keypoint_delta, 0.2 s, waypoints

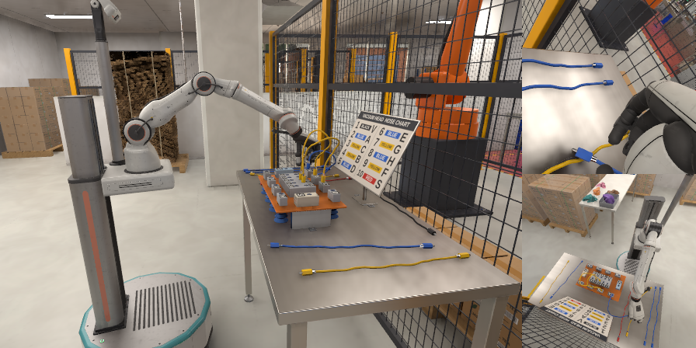R 235 419 1571, 11 99 -11, 75 -1 66, 17, tips 24 40 154, 25 93 157, 9 62 105, -14 57 94, -30 55 85. Base. Camera 1368, 0 28 96, 100 1 0

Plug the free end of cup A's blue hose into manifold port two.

R498516502498501495505500501t500500500i500500500m500500500r500500499l500500500 B500500500
